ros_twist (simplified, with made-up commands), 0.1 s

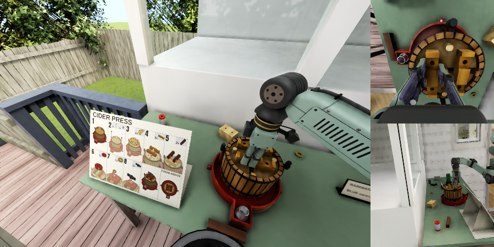R 574 -65 968, 0 0 -100, 100 2 0, 25. Base. Head 22 40. Camera 235 32 1350, 71 29 -64, 38 -93 0

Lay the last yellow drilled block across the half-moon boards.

twist: {linear: {x: -0.001, y: -0.001, z: -0.017}, angular: {x: 0.00, y: 0.00, z: 0.00}}
gripper: {position: 0.014}
cmd_vel: {linear: {x: 0.000, y: 0.000}, angular: {z: 0.00}}
head: {pan: 0.00, tilt: 0.00}
